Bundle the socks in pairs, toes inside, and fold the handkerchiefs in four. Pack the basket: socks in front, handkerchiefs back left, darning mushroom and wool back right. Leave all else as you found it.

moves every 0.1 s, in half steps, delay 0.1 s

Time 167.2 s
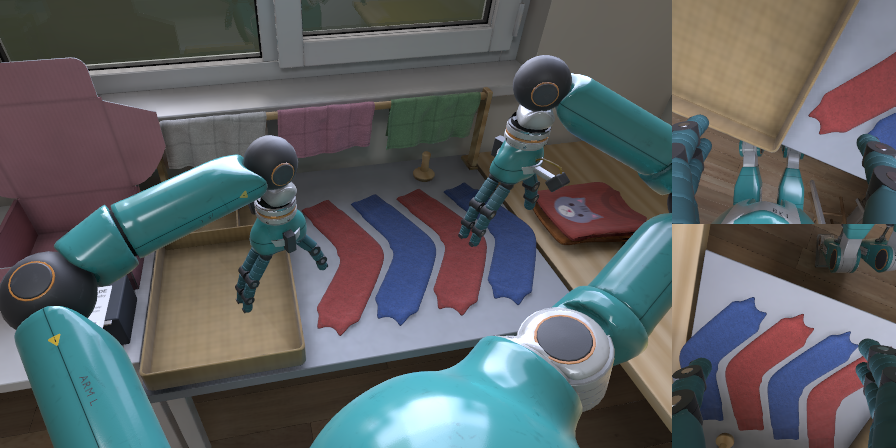C541 R564622392499600500417499444126t500425646i512574647m488574647e627599374 L474642376500600500584500555126t500575645i512426647m488426647e416595330

hold
L498498502500506500500
L496494501498514502500
L493492503498524502500
L493490505497532504500
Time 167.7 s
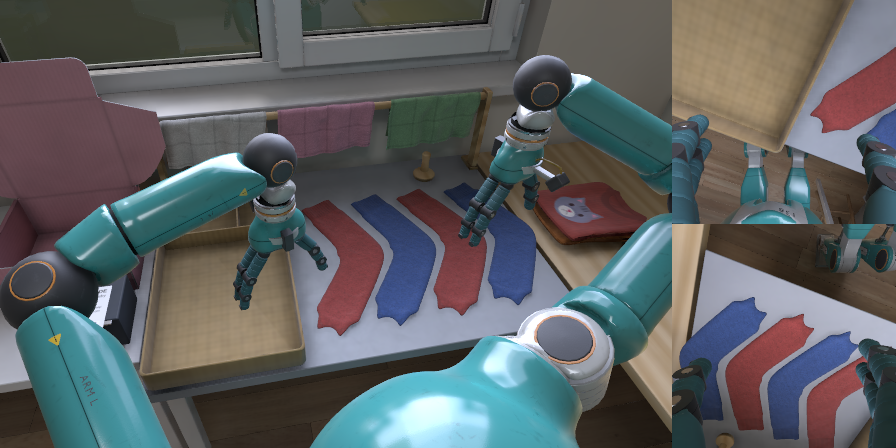C541 R564622392499600500417499444126t500425646i512574647m488574647e627599374 L473641376499600499587501549126t500575645i512426647m488426647e416595330

L491488507495534503500
L493488507495534503500
L491488505497534504500e508490501
L491488505497534504500e507480495
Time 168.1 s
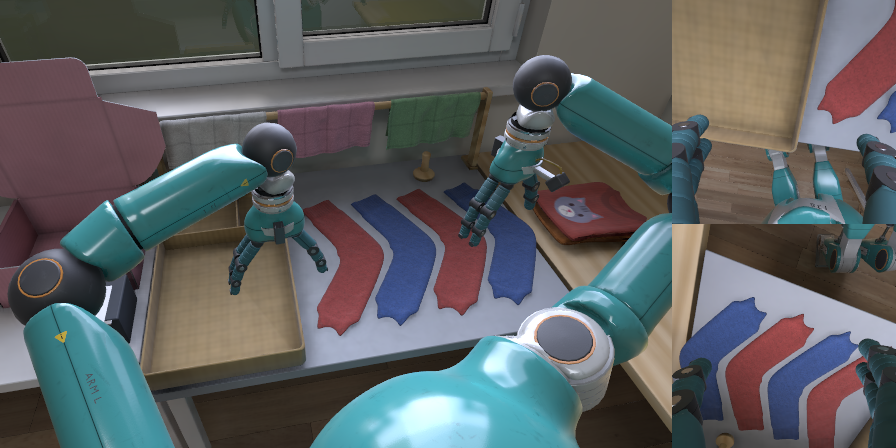C541 R564622392499600500417499444126t500425646i512574647m488574647e627599374 L471638378497600497597504525126t500575645i512426647m488426647e418596331

L491486505497534504500e509478495
L491488505497534504500
L491488507495534503500e508490499
L491488507496534501500e509484497
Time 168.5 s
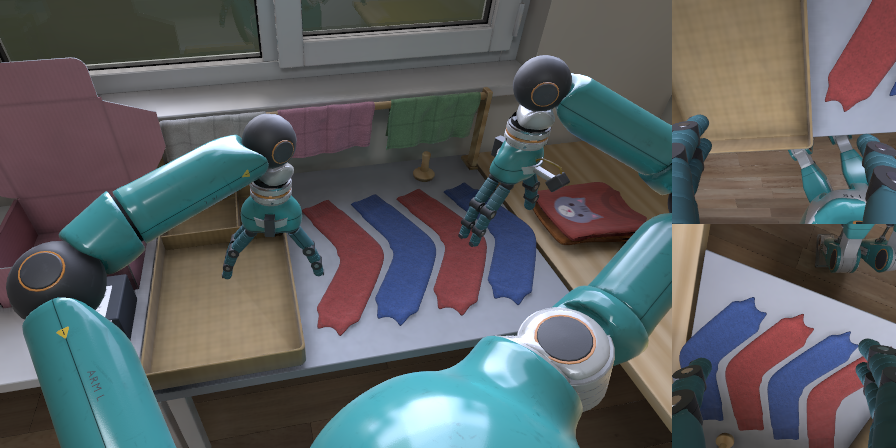C541 R564622392499600500417499444126t500425646i512574647m488574647e627599374 L469636379493600496600507499126t500575645i512426647m488426647e419592331

L493488505497534504500e509484497
L491488505497534504500e506490499
L491488505497534504500
L491488507497534504500
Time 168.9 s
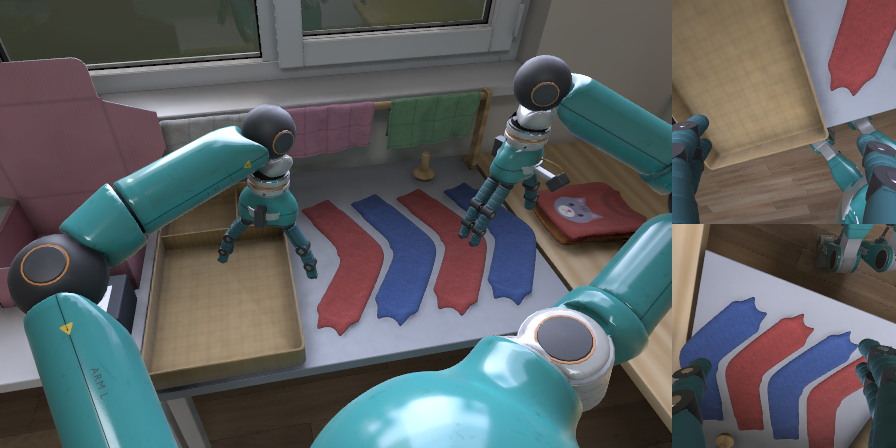C541 R564622392499600500417499444126t500425646i512574647m488574647e627599374 L467633380490599496596509473126t500575645i512426647m488426647e421589330

L491488507495534503500
L491488505495534503500e506492499
L493488505497534504500e507480493
L491488505498534502500e506478491
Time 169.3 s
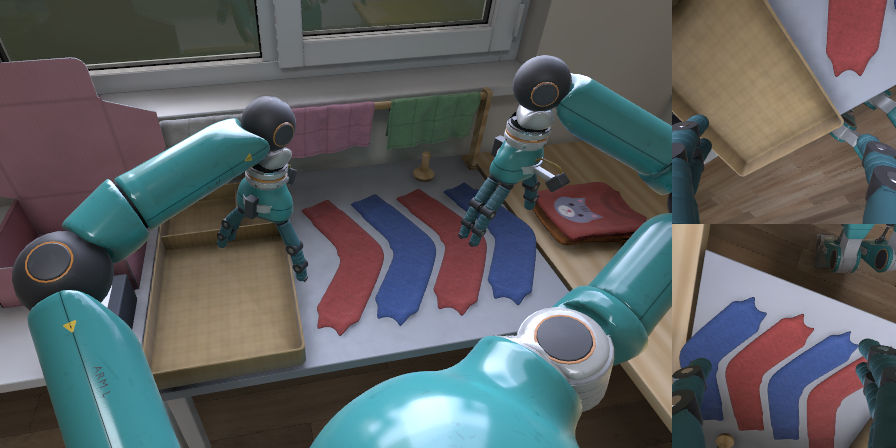C541 R564622392499600500417499444126t500425646i512574647m488574647e627599374 L465630381486599496585510449126t500575645i512426647m488426647e422589331

L491488505498534502500e503490496
L491488505497534504500
L491488505495534503500
L491488505495534503500
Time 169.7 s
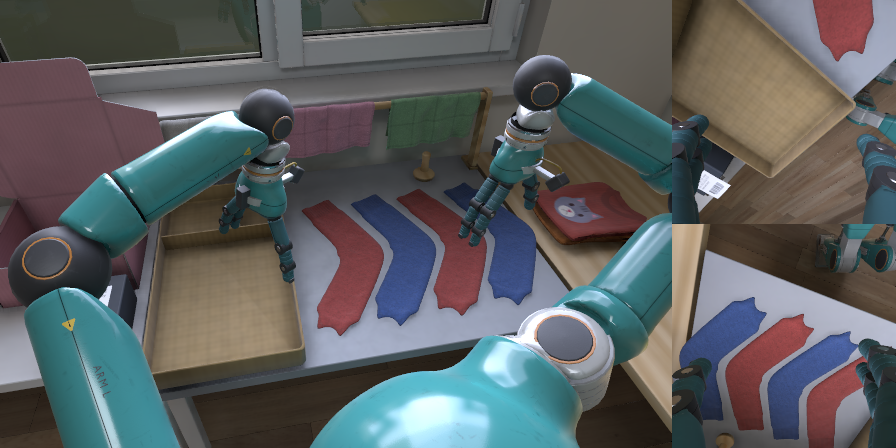C541 R564622392499600500417499444126t500425646i512574647m488574647e627599374 L463627382483599498569510428126t500575645i512426647m488426647e423586330

L491488505497534504500
L491488505497534504500e503492496
L491488505497534504500e506480491
L491486505497534504500e504482490
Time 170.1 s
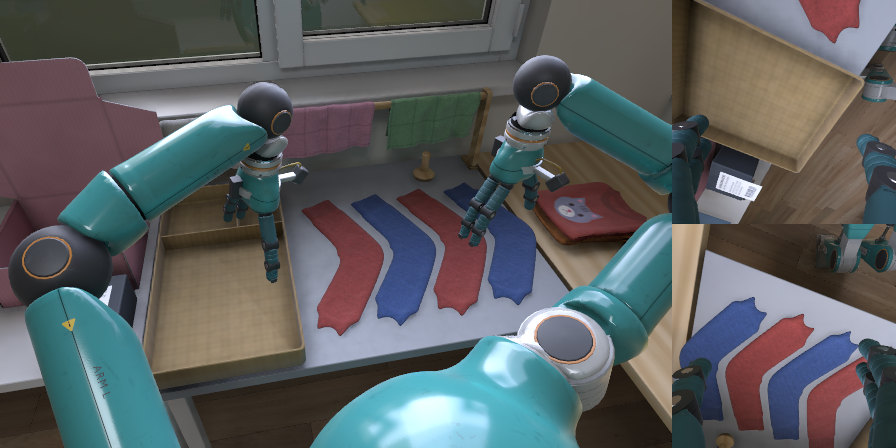C541 R564622392499600500417499444126t500425646i512574647m488574647e627599374 L461625383480598500548510413126t500575645i512426647m488426647e423585330

L491488505495534503500e501490494
L491488505495534503500
L491488507497534504500
L491488505497534504500
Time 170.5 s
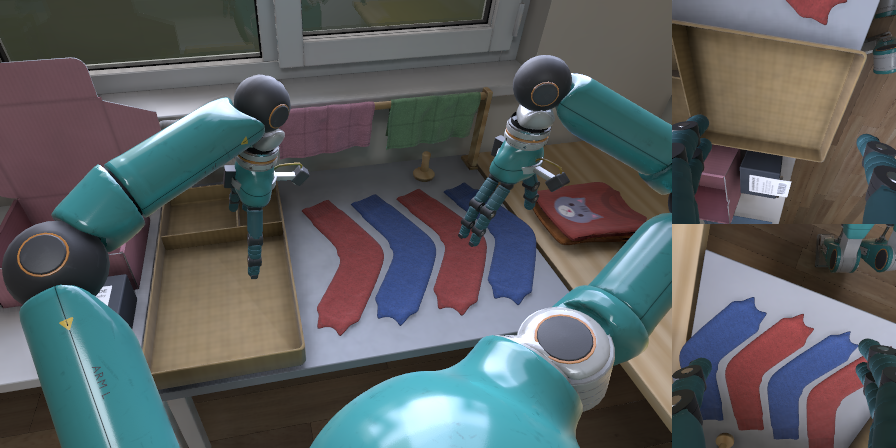C541 R564622392499600500417499444126t500425646i512574647m488574647e627599374 L459622384478598503524508403126t500575645i512426647m488426647e424583328

L491488505495534503500
L491488505497534504500
L491488505498534502500
L491488505496534501500
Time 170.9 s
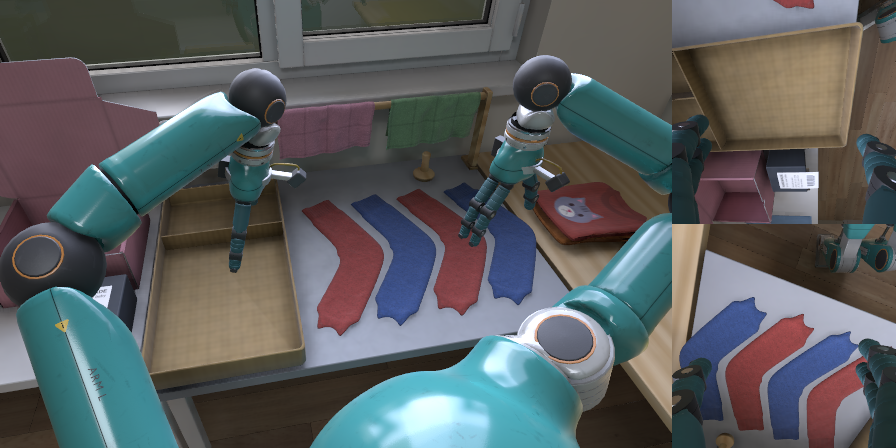C541 R564622392499600500417499444126t500425646i512574647m488574647e627599374 L457619386477597507497506400126t500575645i512426647m488426647e423583328

L489488504495534503500
L491488505497534504500
L491488505497534504500
L491488505497534504500
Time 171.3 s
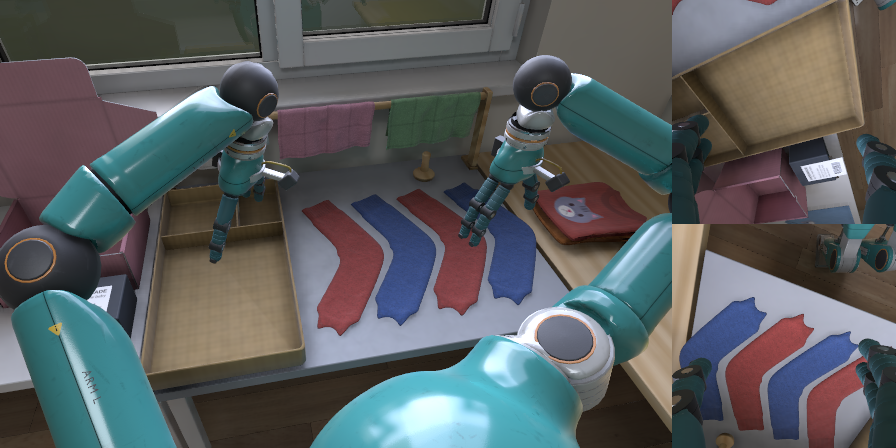C541 R564622392499600500417499444126t500425646i512574647m488574647e627599374 L455617387477597510472503404126t500575645i512426647m488426647e422583327

L491490505497530504500
L493492503498522502500
L497494504498514502500
L500498502
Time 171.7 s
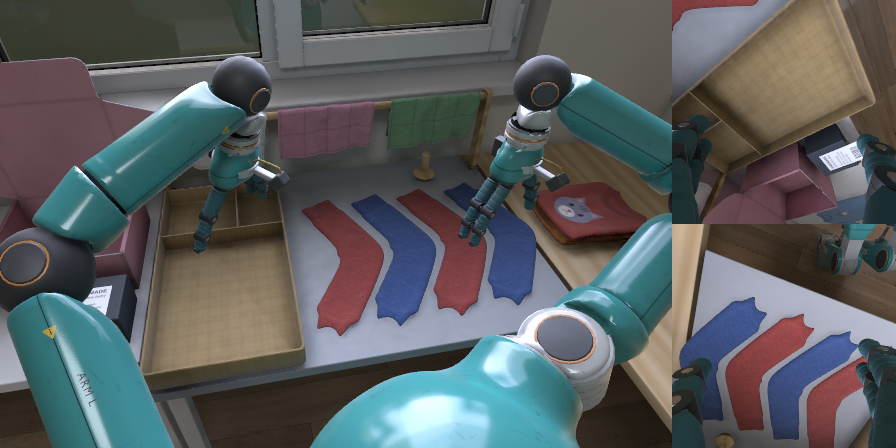C541 R564622392499600500417499444126t500425646i512574647m488574647e627599374 L454615387478597512453500412126t500575645i512426647m488426647e421583326

hold
hold
hold
B500498500
B501493499
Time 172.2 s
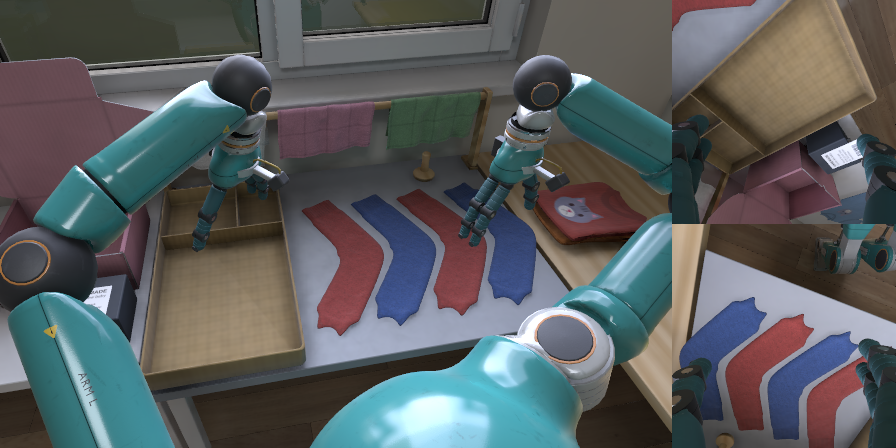C541 R564621392499600500417499444126t500425646i512574647m488574647e627599374 L454614388477597512452500412126t500575645i512426647m488426647e421583327

B501485497
B502478496
B503473495
B503469494
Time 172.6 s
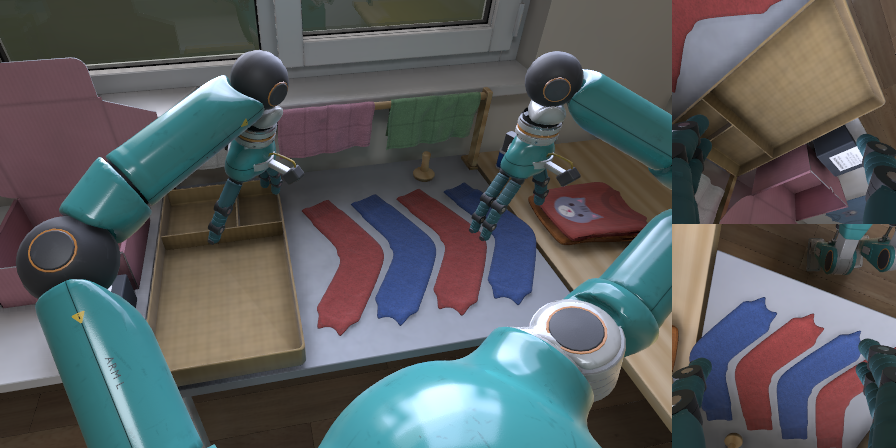C541 R571621396499600500417499445126t500425646i512574647m488574647e632599377 L460614393477597513451500413126t500575645i512426647m488426647e426583331

B503467494
B503467494
L500500500 B502469494
B502472495
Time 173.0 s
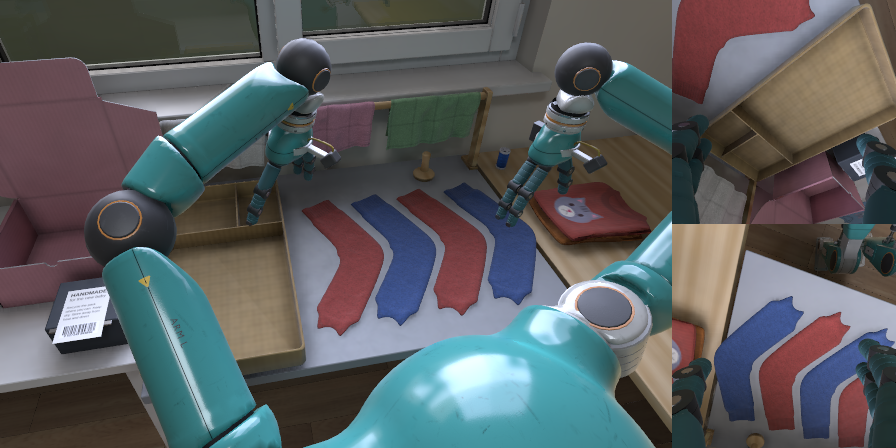C541 R584622405499600500416499446126t500425646i512574647m488574647e645599384 L474614403477597513450500414126t500575645i512426647m488426647e438583341

B502477496
B502483497
B501490498
hold
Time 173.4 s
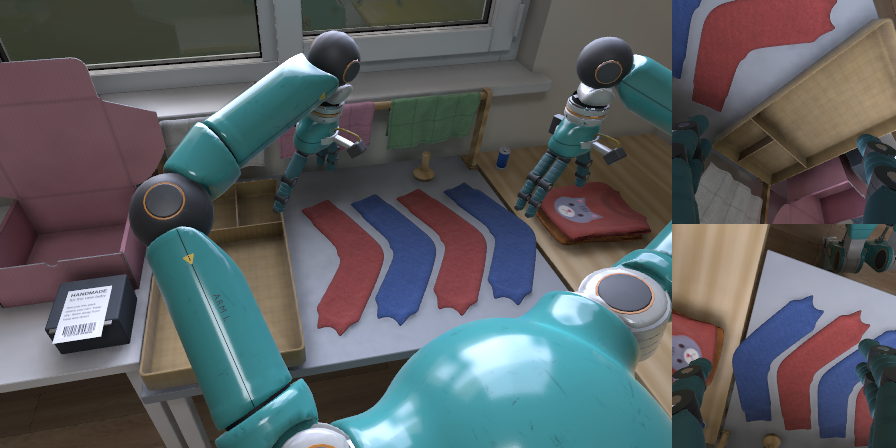C541 R593622410499600500415499447126t500425646i512574647m488574647e654599388 L482615410477597513449500414126t500575645i512426647m488426647e447583349

hold
hold
hold
hold
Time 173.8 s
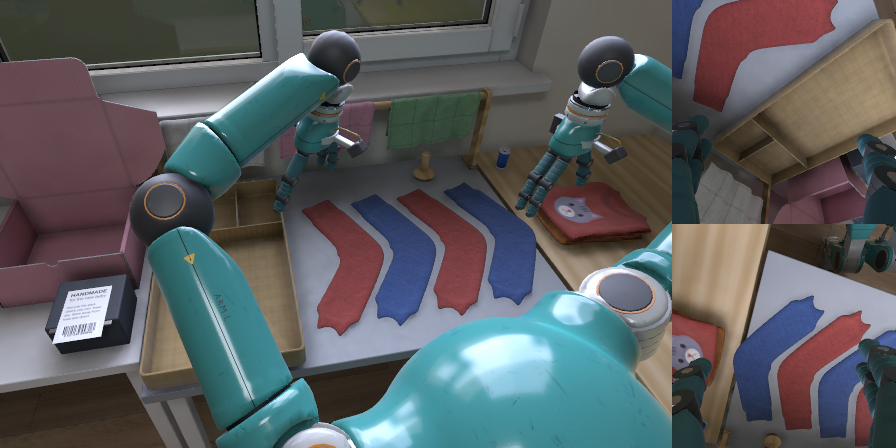C541 R593621410499600500415499447126t500425646i512574647m488574647e655599389 L482614409478597513449500414126t500575645i512426647m488426647e448583350

hold
hold
R500500502500502500500
R502500502
R503502505500504502500
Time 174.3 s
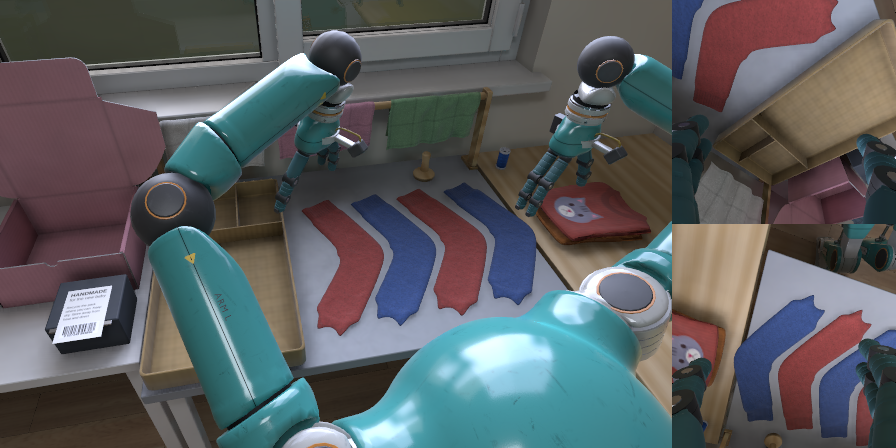C541 R593622410499600500415499448126t500425646i512574647m488574647e655599389 L482614410478597513449500414126t500575645i512426647m488426647e448583350

R503502505500506502500e504508499
R503502507500508502500e502508502
R503502509499508504500e504510501
R505504509499510504500e504510499
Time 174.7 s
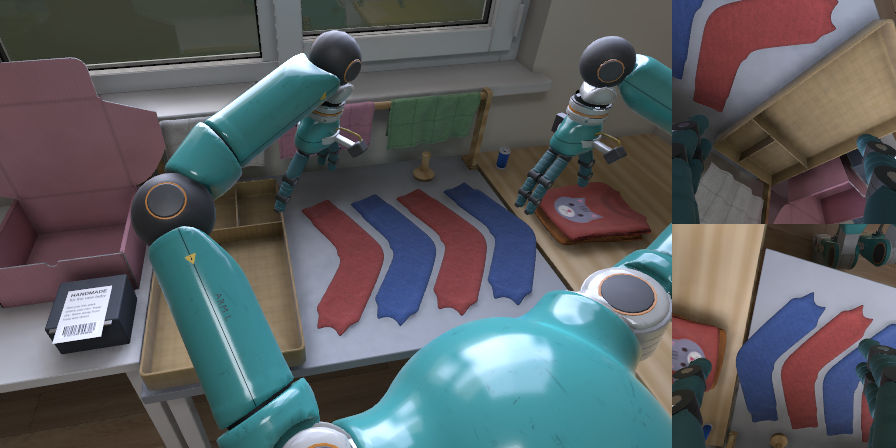C541 R594622411498600499412498452126t500425646i512574647m488574647e656600389 L482614410478597513449500414126t500575645i512426647m488426647e448583350

R507504509499510504500e504510499
R506504511499510504500e504512501
R506506511499512504500e504514501
R506508513499514506500e504516501
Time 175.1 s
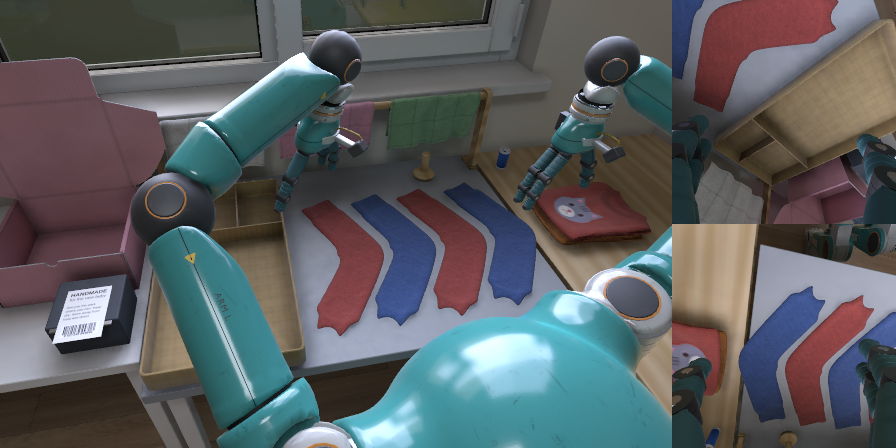C541 R595623414494600499409494459126t500425646i512574647m488574647e657602388 L482614409478597513449500414126t500575645i512426647m488426647e448583350

R506508515497516506500e504516503
R508508515497516506500e504516503
R507510517497516506500e504518503
R505512519497518506500e503522505
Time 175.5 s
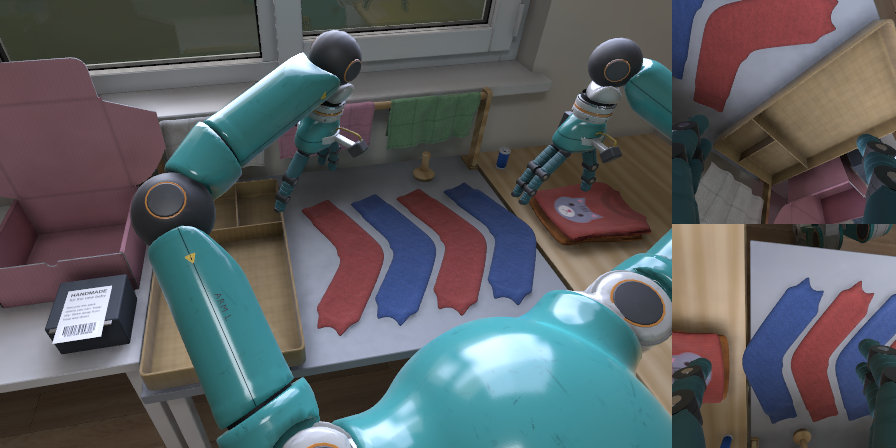C541 R596625417490599498405489470126t500425646i512574647m488574647e658606389 L482614410478597513449500414126t500575645i512426647m488426647e448583350

R505512519497518508500e503524505
R505514521497518508500e503524505
R504516523495520507500e501524508
R502516523495520507500e498526512
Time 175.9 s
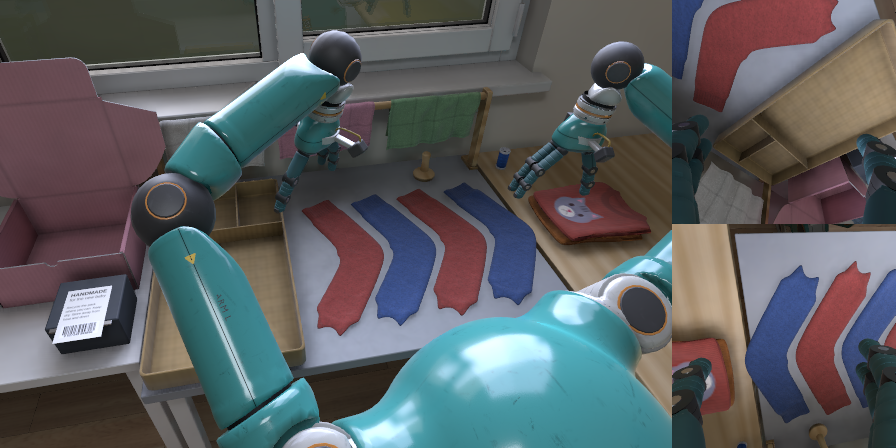C541 R597628421484599497403484484126t500425646i512574647m488574647e658611390 L482614409478597513449500414126t500575645i512426647m488426647e448583350

R502518523495518507500e498526510
R500520524493518507500e498526510
R498520526493520507500e496528513
R495522528493520507500e493526515
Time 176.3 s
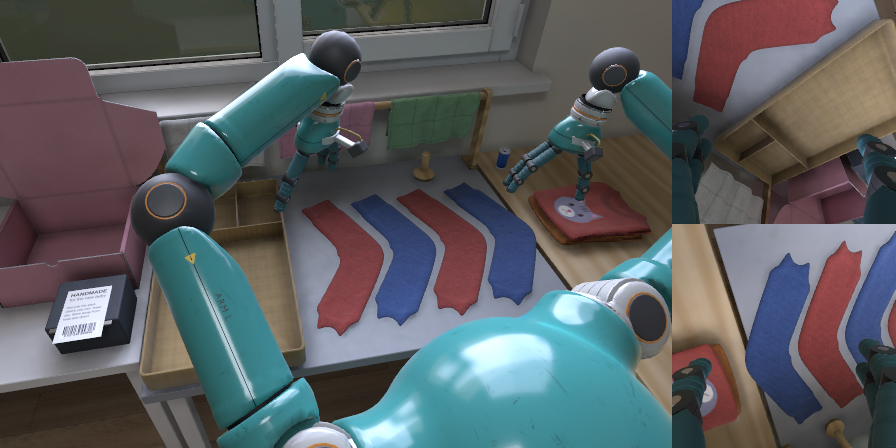C541 R597632426478597494403478499126t500425646i512574647m488574647e658617392 L482614410478597513449500414126t500575645i512426647m488426647e448583350

R493522527491518505500e491528519
R489522527491518505500e491528519
R487524528491518505500e488528520
R485524530491518505500e486528522
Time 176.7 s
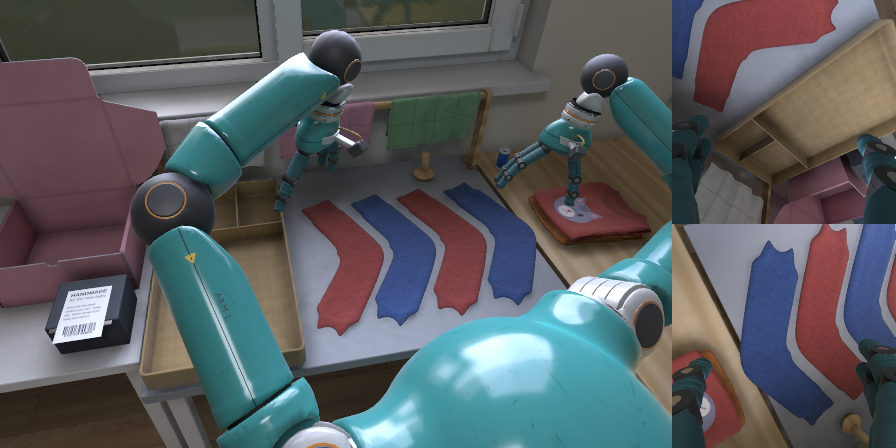C541 R595636432473596491405474515126t500425646i512574647m488574647e656622396 L482614410478597513448500414126t500575645i512426647m488426647e448583350

R481524529491518505500e484526524
R477524529489516502500e481524527
R475524528489516502500e477522527 Le500500500
R473522528492516501500e477520527 Le500500500
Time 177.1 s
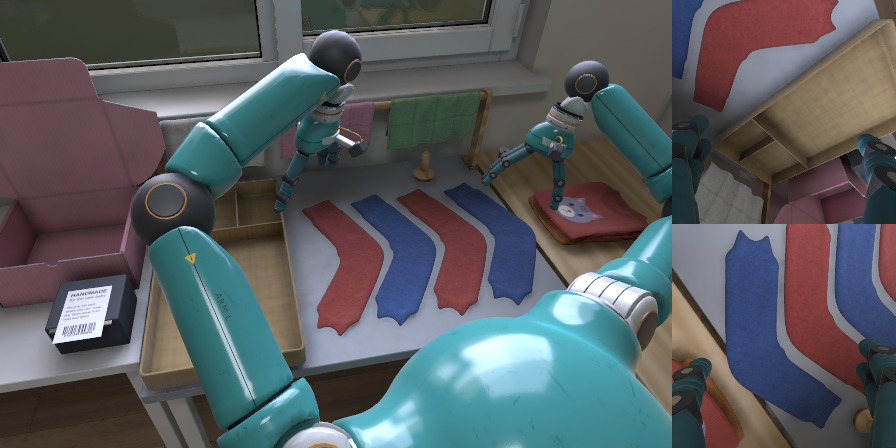C541 R590642439469594487408474529126t500425646i512574647m488574647e652628401 L482614409478597513449500414126t500575645i512426647m488426647e448583350

R471520528492514501500e475516526
R469518527492514499500e473514528
R467518527492514497500e468512531
R465516525492512497500e469508529
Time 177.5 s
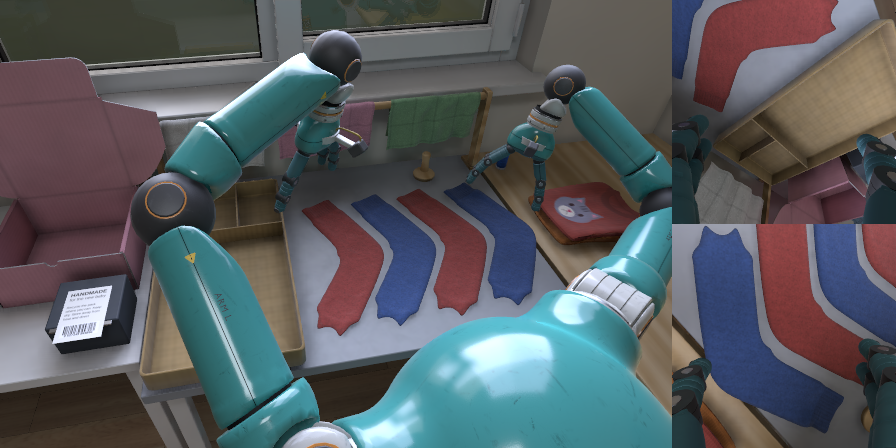C541 R584646445468593484412476540126t500425646i512574647m488574647e647631407 L482615410478597513449500414126t500575645i512426647m488426647e448583350

R463512524492512497500e469506527
R462510524495512495500e464502531
R462508524495512493500e465496529
R464506522497512493500e470492523
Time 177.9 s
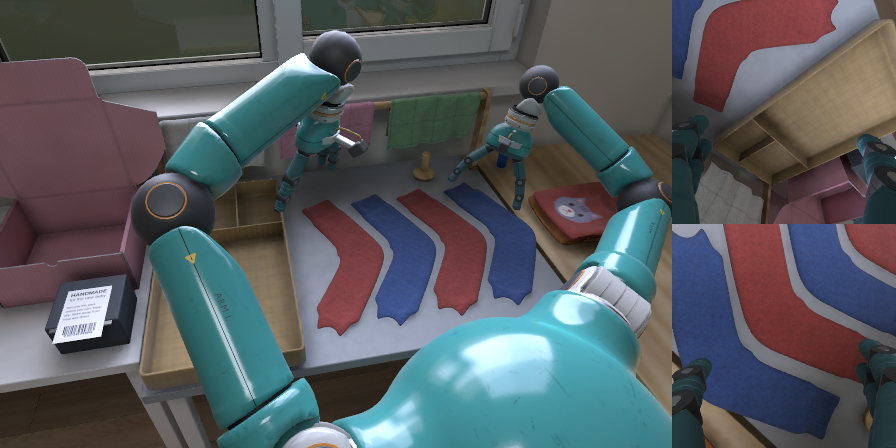C541 R575649450470594481415482549126t500425646i512574647m488574647e639632414 L482615410478597513449500414126t500575645i512426647m488426647e448583350

R464504520497512493500e470492521
R464502520497512493500e468488523
R464500520499512492500e468484521
R467500517500512490500e468486519
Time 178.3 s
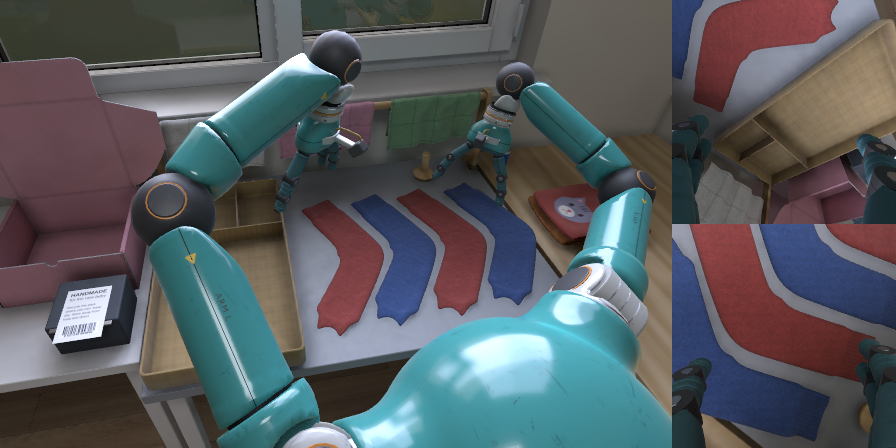C541 R568650455474595481419489557126t500425646i512574647m488574647e632630420 L482615410478597513449500414126t500575645i512426647m488426647e448583350

R467498515500510490500e469482517
R469496515500510490500e469476517
R471492515501512492500e473474514
R475492514504512490500e474480512
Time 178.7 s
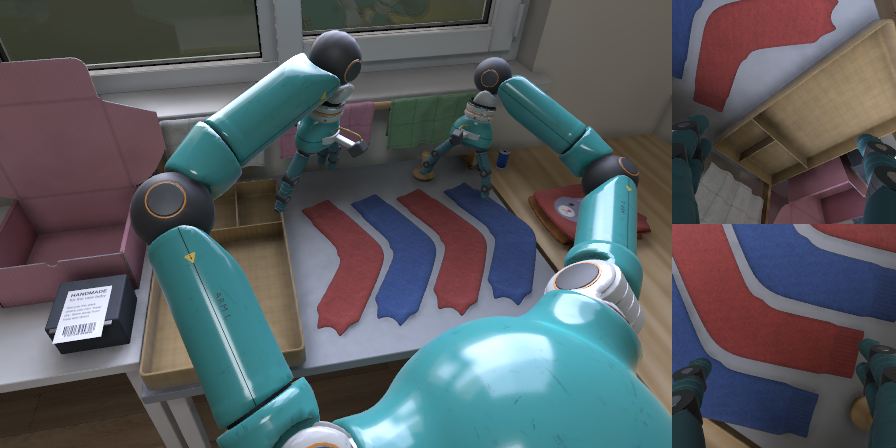C541 R561649458480596483423496564126t500425646i512574647m488574647e624625424 L482615410478597513449500414126t500575645i512426647m488426647e448583350

R477490514504510490500e474474512
R479490515504510490500e476472510
R484488513504512490500e478476509
R486484514506512491500e479472505 Le500494498
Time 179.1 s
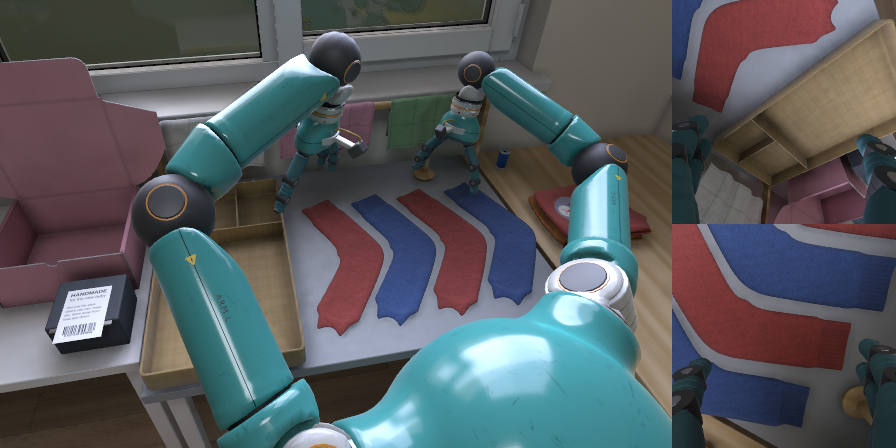C541 R556647461486598486428499570126t500425646i512574647m488574647e619620427 L482615410478597513449500414126t500575645i512426647m488426647e448584350

R488486512506510491500e481474503
R490486512505510493500e483478503
R492484511505510493500e486476502 Le498496498
R492484511505508493500e486474500
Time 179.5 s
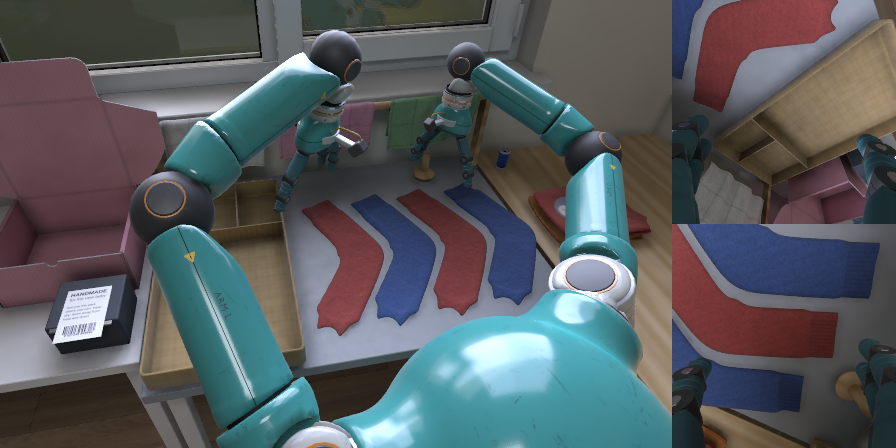C541 R553643464491599491434501575126t500425646i512574647m488574647e614615428 L482614410478597513449500414126t500575645i512426647m488426647e448582350

R494484509507508493500e490478498
R496484510507508495500e492482499
R497486508505508495500e490478498
R499488508505508495500e492484499
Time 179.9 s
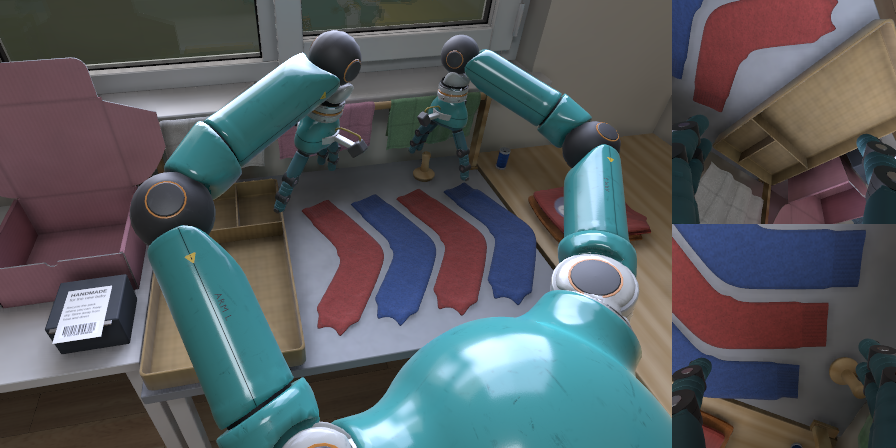C541 R552640466496600496439501579126t500425646i512574647m488574647e612610428 L482614410478597513449500414126t500575645i512426647m488426647e448583349

R499488508505506497500e494488499
R499490506503506496500e492484499
R499492504503504496500
R499494504502504498500
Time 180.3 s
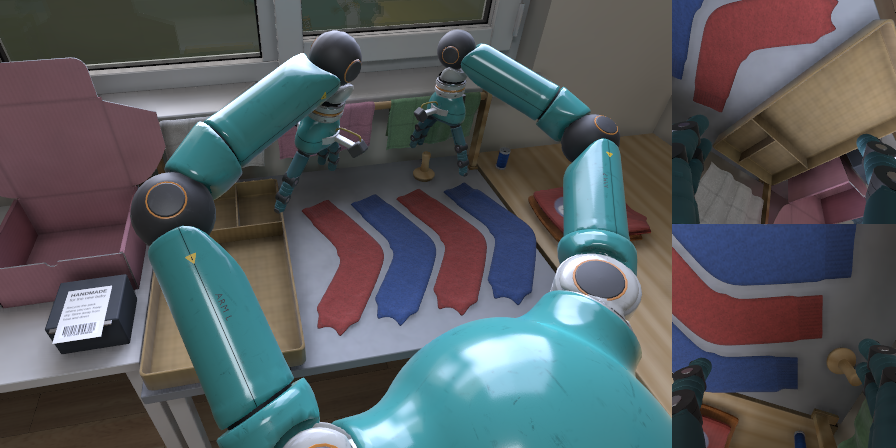C541 R552638468499600499443501582126t500425646i512574647m488574647e610606427 L482615410478597513449500414126t500575645i512426647m488426647e448583349

R502496502502502498500
R502496502
hold
hold
